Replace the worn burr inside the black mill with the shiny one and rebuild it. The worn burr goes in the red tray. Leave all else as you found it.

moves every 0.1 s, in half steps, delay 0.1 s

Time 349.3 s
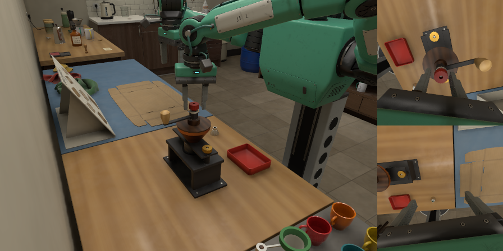C529 R487569482500600500445500583110e484536573 L506584426500600500401500514042e589504389

L503498501500618500500
L503498501498620501500e494536479
L504500498498618501500
L504498498500618500500e493534483
L504498498500618500500
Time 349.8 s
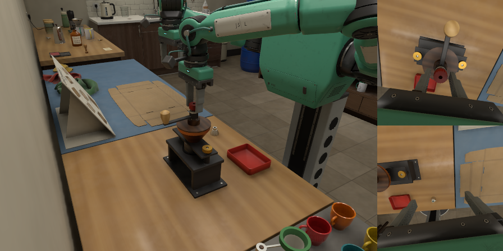C529 R487569482500600500445500583110e484536573 L506584426500600500469500595042e588513383

L503498501500620500500e493532488
L503500501499620498500
L502498499498618501500e493528492
L504498498498618501500
L504498500500620500500e494526491
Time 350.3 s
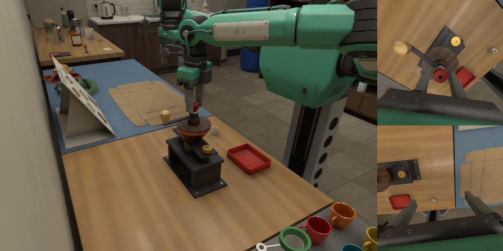C529 R487569482500600500445500583110e484536573 L506584426500600500572500569042e587521380

L504500500500618500500
L502498499498618501500e493526494
L502498499498620501500
L503498501500620500500e494522496
L504500500500620500500
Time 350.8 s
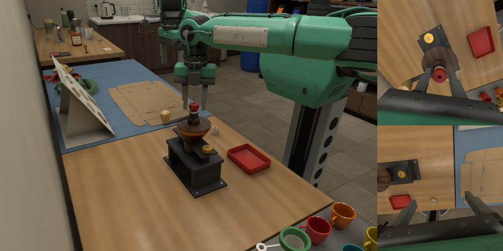C529 R487569482500600500445500583110e484536573 L506584426500600500594500465042e586527378

L503498501500618500500e495520498
L502500499498618501500
L502498499498618501500e493522499
L504498500500614500500
L504498500500584500500e496512500
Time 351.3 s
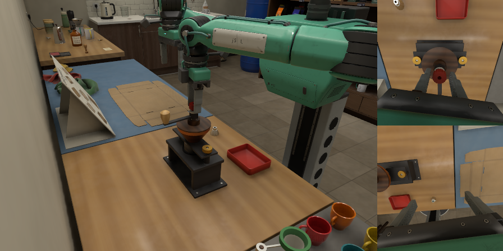C529 R487569482500600500445500583110e484536573 L506584426500600500510500401042e585533376

L503498501500550500460
L502498499500522500460
L502498499500506500462
hold
L504498498500492500500
